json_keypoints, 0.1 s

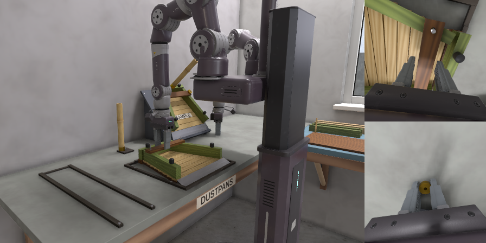R 353 -331 15, 0 0 -100, -50 86 0, 24. L 282 201 76, 0 0 -100, 100 1 0, 43. Base. Camera -456 922 388, 64 -74 -20, -75 -66 0
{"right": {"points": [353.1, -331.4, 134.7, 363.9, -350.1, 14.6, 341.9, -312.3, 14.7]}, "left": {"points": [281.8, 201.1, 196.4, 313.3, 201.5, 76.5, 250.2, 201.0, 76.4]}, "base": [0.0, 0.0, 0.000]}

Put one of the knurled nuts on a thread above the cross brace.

{"right": {"points": [353.0, -331.7, 136.2, 358.1, -340.4, 16.2, 347.8, -322.7, 16.2]}, "left": {"points": [280.7, 200.6, 198.4, 312.4, 201.1, 78.5, 249.3, 200.7, 78.4]}, "base": [-0.1, 0.0, 0.000]}
